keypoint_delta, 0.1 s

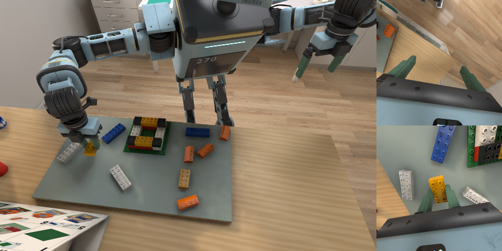R -337 594 398, -1 100 -1, 100 1 -6, 30. L 412 404 559, 0 100 0, 97 0 24, 110. Base. Camera 683, 0 77 63, 100 0 0

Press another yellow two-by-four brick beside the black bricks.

R539495528512500501492499501 B500500500
